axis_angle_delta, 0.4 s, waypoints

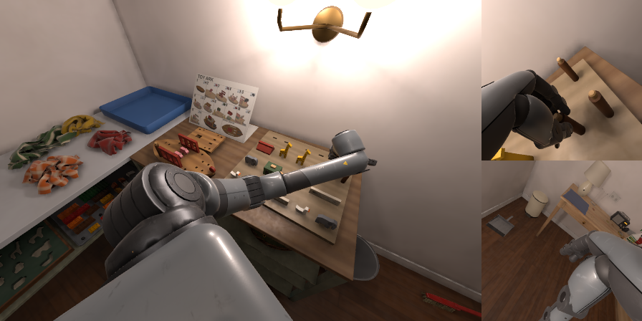R 421 -437 341, 0 0 -100, 36 -93 0, 96, tips 17 -13 122, 29 106 123, 6 107 125, -18 107 121. L 715 186 84, 0 0 -100, -95 -32 0, 10, tips 17 -35 123, 25 -62 125, 6 -61 124, -13 -40 61. Base. Head 52 46. Camera 100 63 613, 43 55 -72, 78 -62 0

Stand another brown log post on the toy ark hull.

right position: 0.0 0.0 0.0; thumb: 0.0 0.0 0.0
left position: 0.0 0.0 0.5; gripper: 0.0; thumb: 0.1 -1.2 -0.4; index: -0.1 0.8 -0.3; middle: 0.0 0.6 -0.2; ring: 0.0 -0.1 -0.3
base: 0.0 0.0 0.0
